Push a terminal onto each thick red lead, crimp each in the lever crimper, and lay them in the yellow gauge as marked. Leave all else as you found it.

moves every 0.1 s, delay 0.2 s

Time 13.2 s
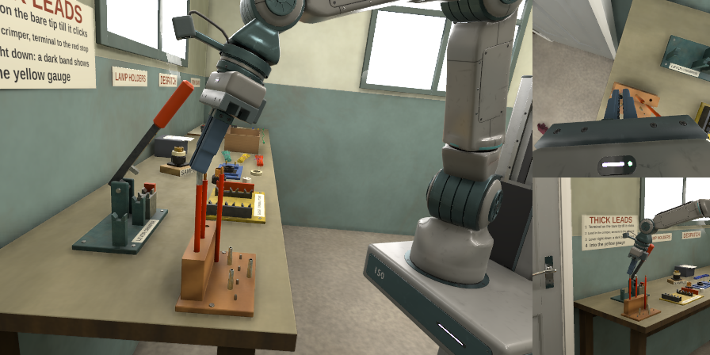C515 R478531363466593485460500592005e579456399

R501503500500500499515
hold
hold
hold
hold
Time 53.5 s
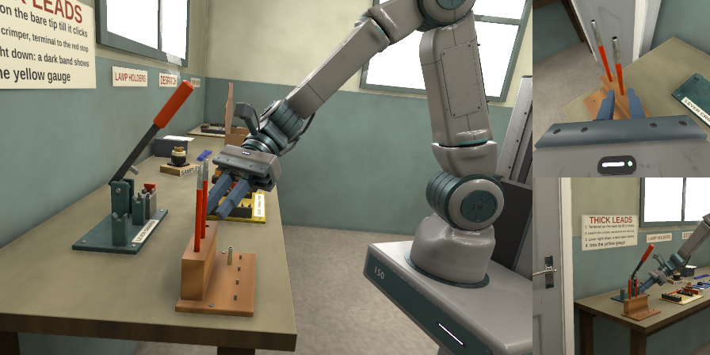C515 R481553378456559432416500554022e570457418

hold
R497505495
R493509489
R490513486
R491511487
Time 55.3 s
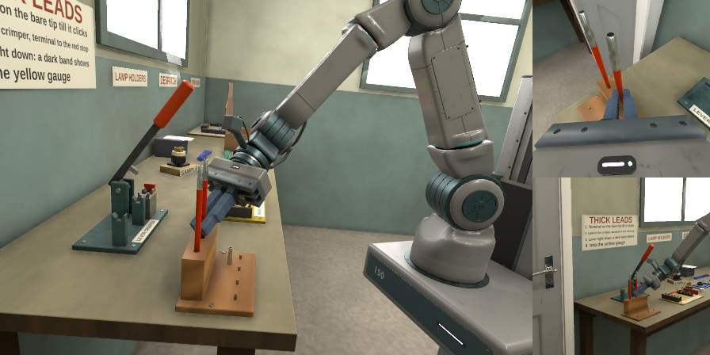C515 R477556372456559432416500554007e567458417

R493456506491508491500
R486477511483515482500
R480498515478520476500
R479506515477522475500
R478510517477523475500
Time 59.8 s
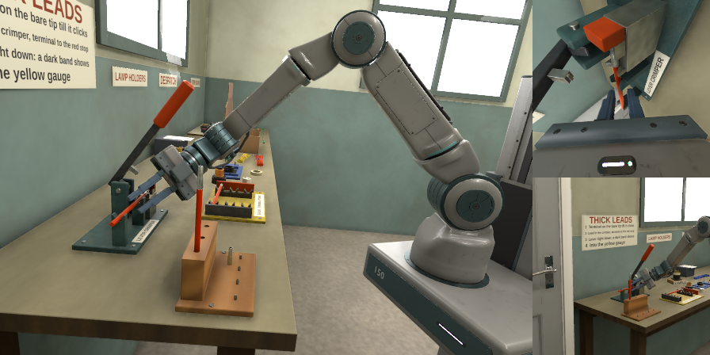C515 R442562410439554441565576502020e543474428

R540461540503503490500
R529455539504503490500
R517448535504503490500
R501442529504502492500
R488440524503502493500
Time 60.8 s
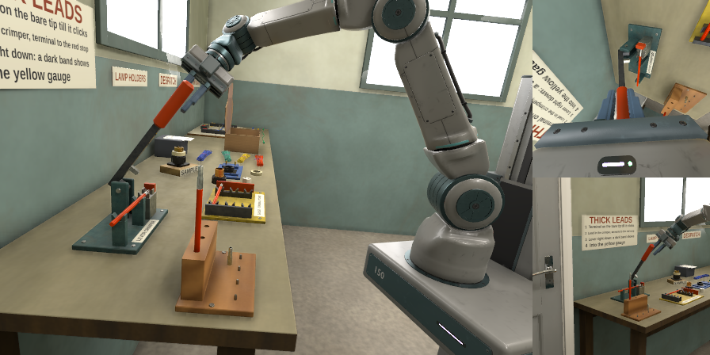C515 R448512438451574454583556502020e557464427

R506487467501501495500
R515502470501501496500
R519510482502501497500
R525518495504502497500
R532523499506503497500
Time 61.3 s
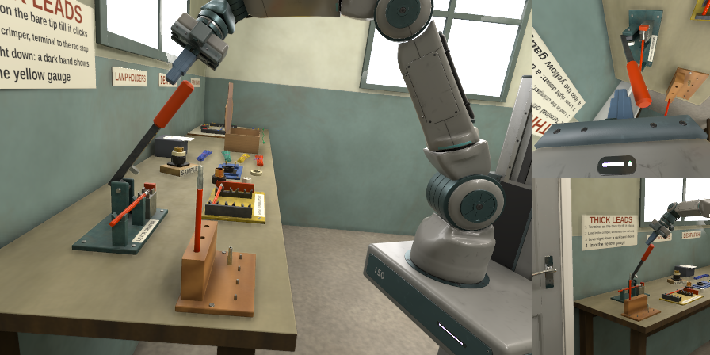C515 R451505426456579458587550502000e560462422

R540533500509504496500
R544540501511505495500
R543546501512506494500
R540550501511506494500
R534554500511505494500
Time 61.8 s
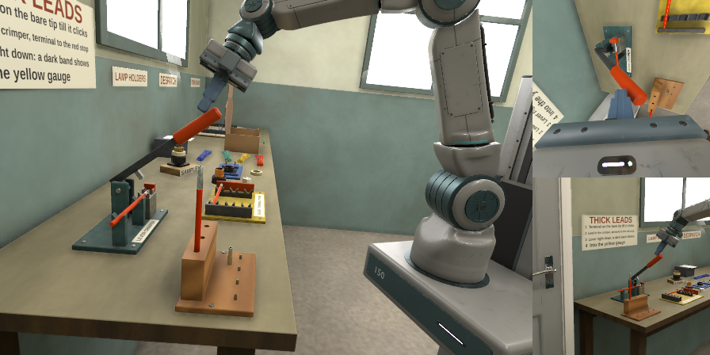C515 R470521427458587474590544502000e578454418

R529555499511505494500
R521550499510504494500
R515542499508503495500
R509534499505502496500
R507529499503501497500
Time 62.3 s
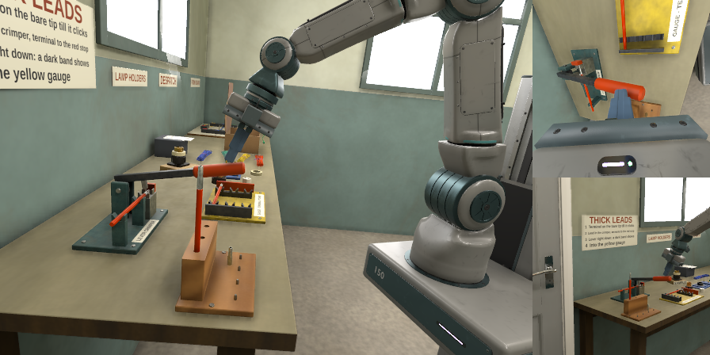C515 R483546427463593494593537502000e583453416

R505526499502501498500
R504525499502501497500
R503520499
hold
R502517499500500497500
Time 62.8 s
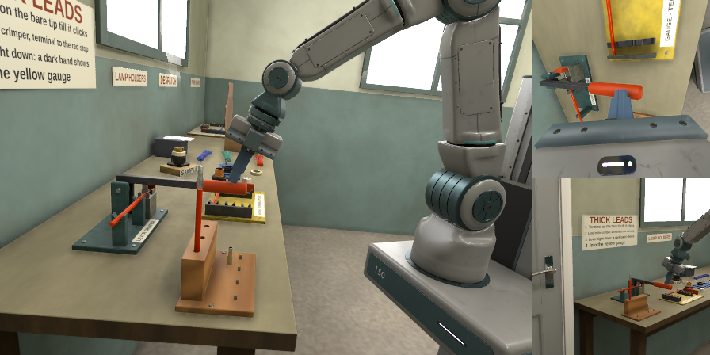C515 R484553427464593499593536503000e580454415

hold
hold
R501508498
R500496498502501496500
R495475498504502498500
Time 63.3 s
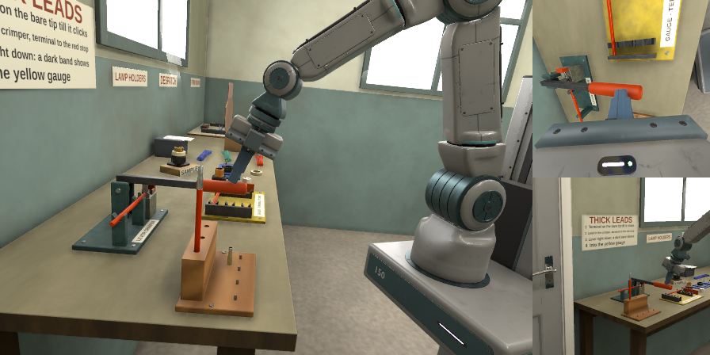C515 R484553427464593499593536503000e580454415

R488453498506502501500
R480444498507503502500
R473444498509504503500
R465446498509504503500
R459449498509504503500
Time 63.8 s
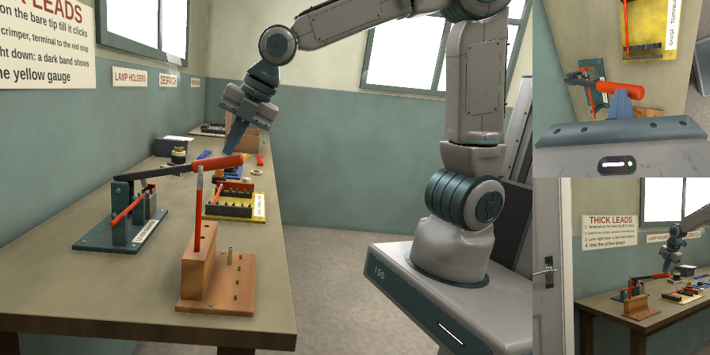C515 R478532427463592512593537503000e584453414

R454454499509504503500
R453459499509504504500
R458467500507504503500
R466475498505503502500
R476484489503501502500
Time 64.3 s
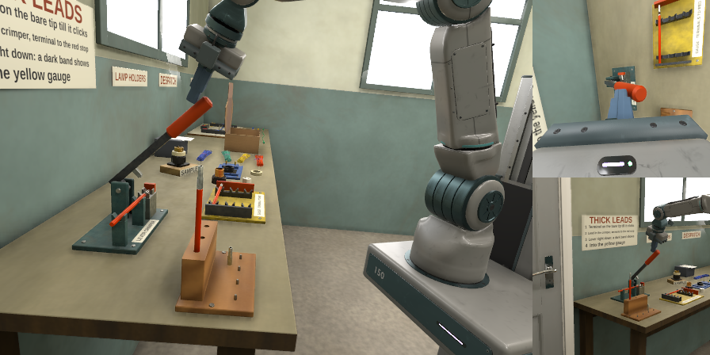C515 R457509426459587528591542502000e569458407

R483495479502500501522
R487518470499500499500
R488540469497500497500
R489555473496499495500
R491559476496498495500
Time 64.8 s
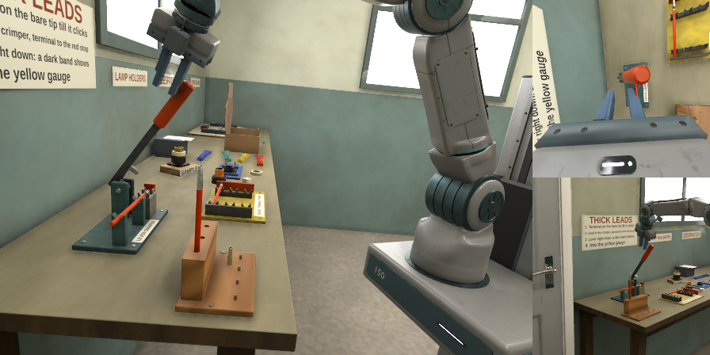C515 R448513416460587530591541502022e559463401

R491561479496498495500
R491561480495498495500
R490560482495498495500
R490557486496499496500
R491544492498499497500
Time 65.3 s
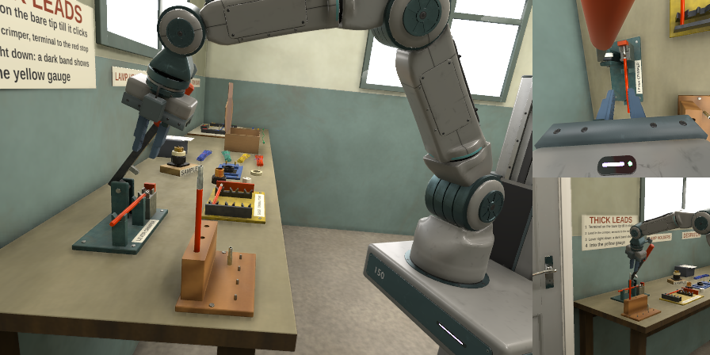C515 R443543405468592522594533502022e549471397

R493528498
R496513501
hold
hold
hold
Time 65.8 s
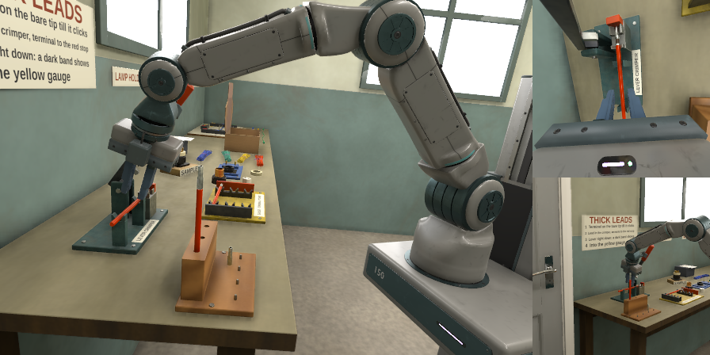C515 R441557403470593520595530502022e542477395

hold
R499504501
R497509503
R495517504
R494521505
R494520504
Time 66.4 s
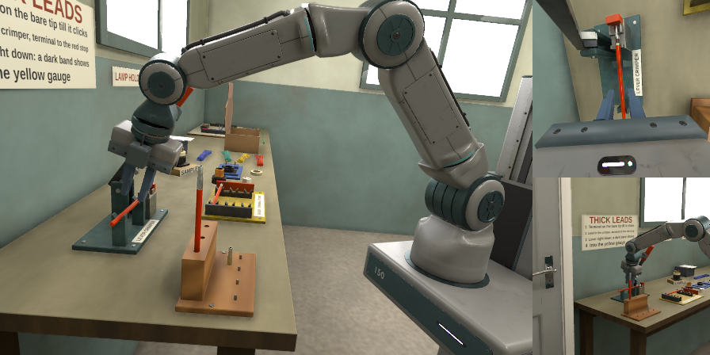C515 R440559404470593520595530502022e541478395

R496514503
R498507501
hold
hold
R500499500500500500478
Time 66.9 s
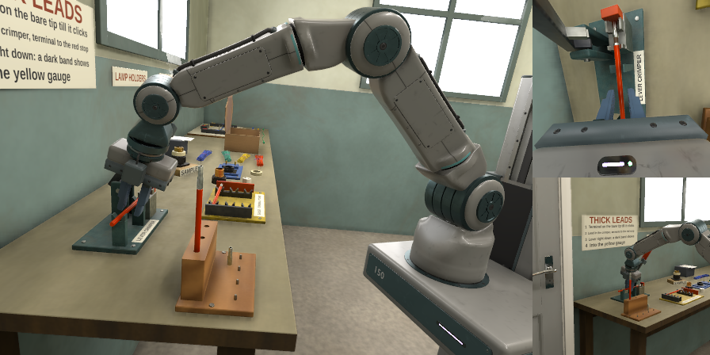C515 R438566405470593520595530502022e538481395

hold
hold
R500500500
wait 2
R500491500
R502484501
R515483508502501501500
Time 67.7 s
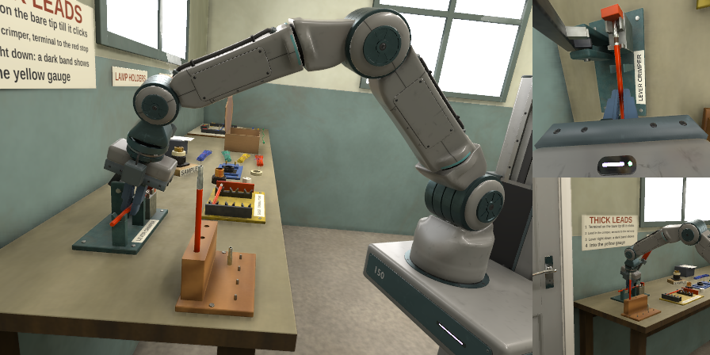C515 R438566405470593520595530502007e538481395

R530490519504502500500
R541497534505504500500
R544503540504503499500
R544507544503502499500
R542507547502501499500
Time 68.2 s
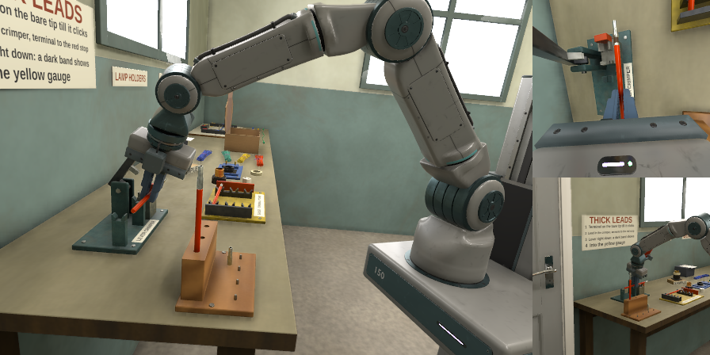C515 R450561414470592525595531501007e549471397

R539507550500500498500
R536507551
R534506552498499498500
R532506552497499498500
R529506552496498498500
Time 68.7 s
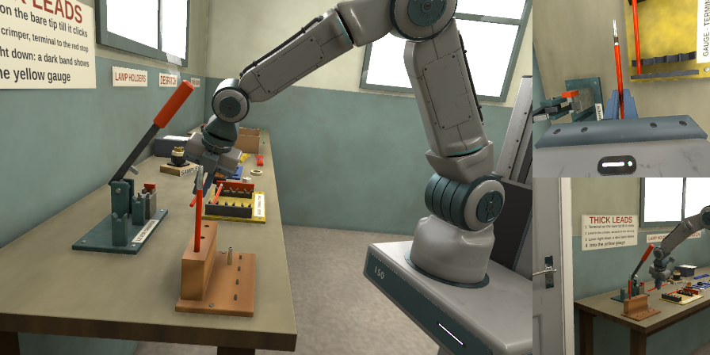C515 R469565439472592527596529501007e559463408

R526507549496498498500
R518509535497499498500
R510512519
R503509506
hold
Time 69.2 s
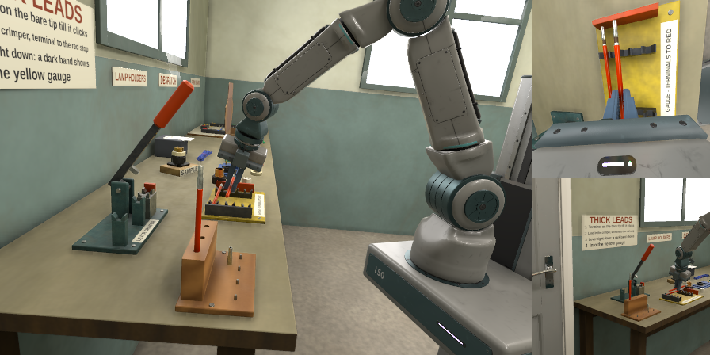C515 R481568461475595520597526502007e561461420

hold
R500500500
hold
R500501500
R499503500
R499505500
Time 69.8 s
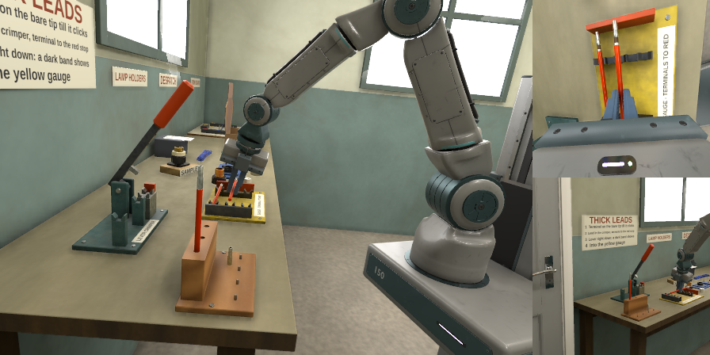C515 R482570462475595521597525502007e560462420

R500507501
R501508501
R500510500
R500509499
R500506499
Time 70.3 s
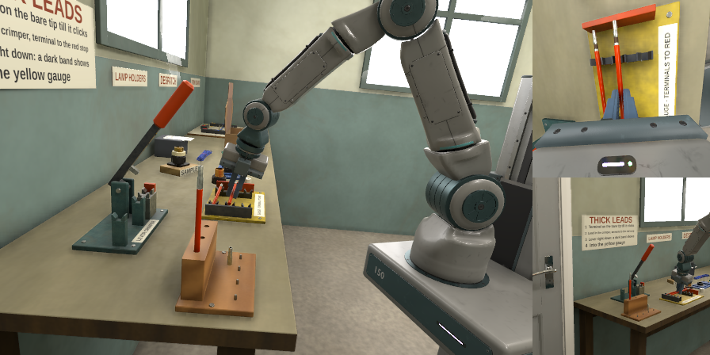C515 R482574462475595521597525502007e558463421

R500503500
hold
R500500500500499499511
R500500500
R500500500500500500500
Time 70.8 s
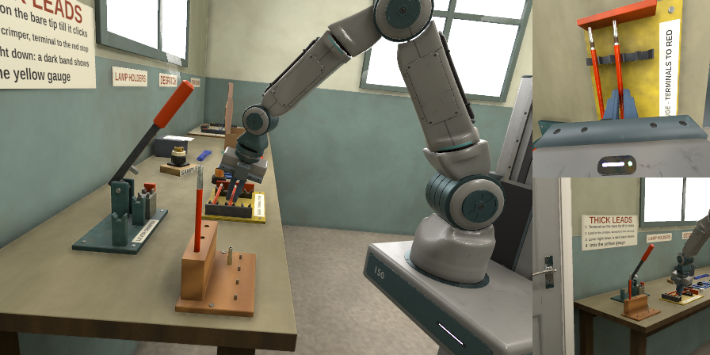C515 R482576462475595520597525502012e557463421

hold
hold
hold
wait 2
R503490498
R505480493500497500504
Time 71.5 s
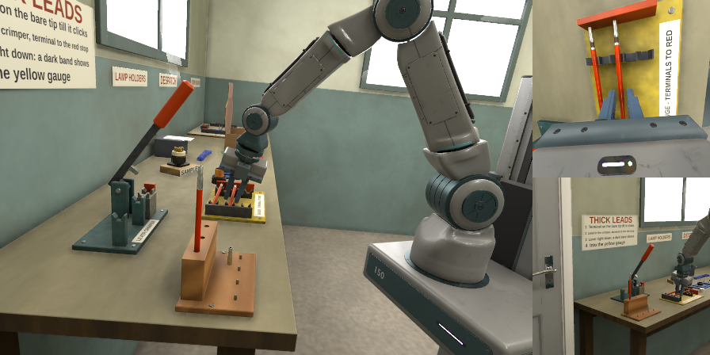C515 R482576462475595520597525502018e557463421

R505472478501486502500
R502472463502474503500
R499475453503465505500
R498481450504461506500
R497485449504460508500
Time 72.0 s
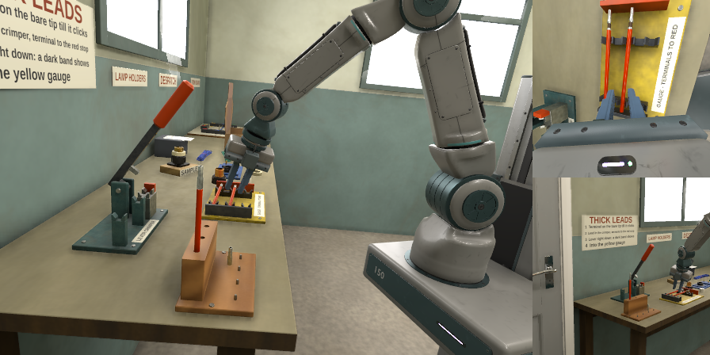C515 R483564449466593514590528532022e571457420

R497486449505460509500
R498487449505460510500
R498488449505460511500
R498489451505461512500
R498490452505462513500
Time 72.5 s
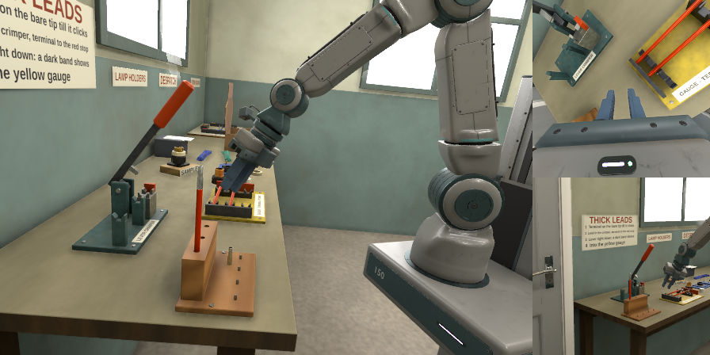C515 R482557423449586491543534584022e582454422

R498491452505463513500
R499491453504463514500
R499491453504462516500
R500492452504462517500
R500493452504462518500
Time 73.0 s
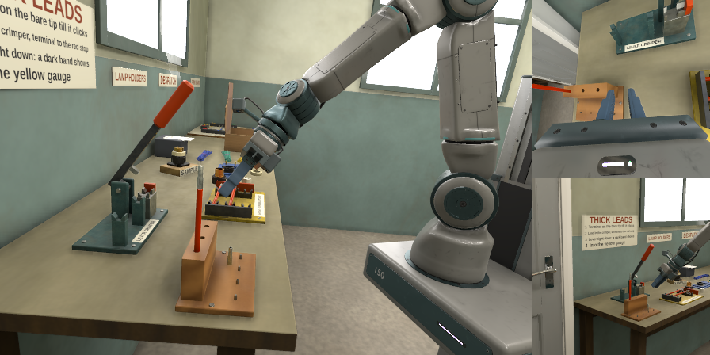C515 R482552399445575462475529593022e583454424

R501494452504463519500
R501497453503464519500e477509519
R500500452503465519500
R497504460502474514500
R494509470501486508500
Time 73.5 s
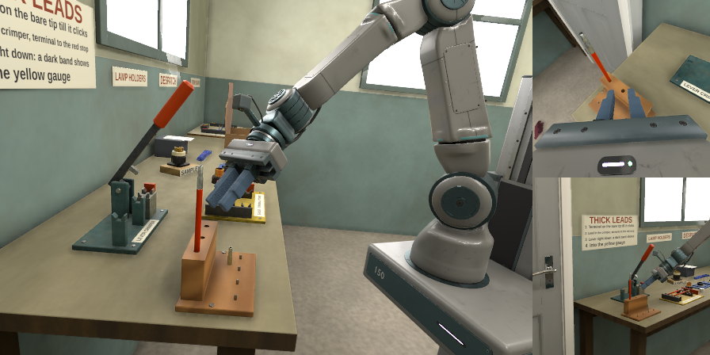C515 R483550375457562434419507559022e573457432

R495508483500495503500
hold
R500500500
hold
hold
